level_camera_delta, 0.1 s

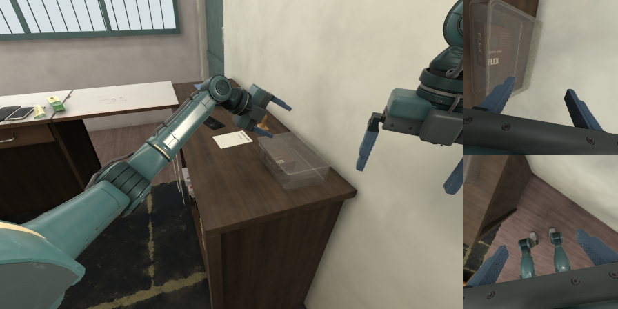R 271 224 277, 0 100 0, 89 0 -45, 110. L 131 289 592, 81 52 26, 49 -85 17, 81. Camera 476, 0 57 82, 100 0 0

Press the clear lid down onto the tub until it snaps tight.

R500500500 L499500500500500500529
